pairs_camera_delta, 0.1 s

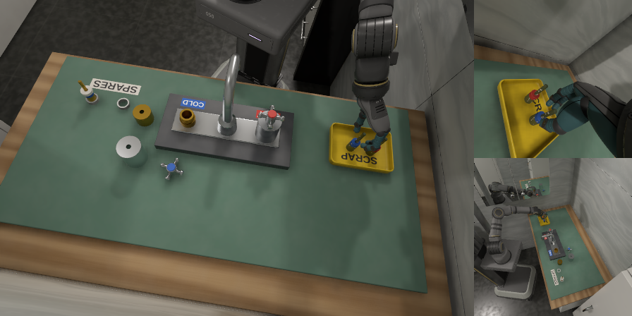R 284 -51 621, -5 39 92, 38 86 -34, 25, tips 13 22 105, 21 58 106, 5 60 105. Base. Camera 616, 5 -39 -92

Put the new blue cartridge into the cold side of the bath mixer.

position x=-18 y=-10 z=-43 rotation rx=-0.1 ry=+0.7 rz=+1.9 grip=+13 thumb thumb_x=+0 thumb_y=-7 thumb_z=+0 index index_x=+0 index_y=+6 index_z=+0 middle middle_x=+0 middle_y=+5 middle_z=+0 | base forward=+0 left=+0 turn_left=+0.0
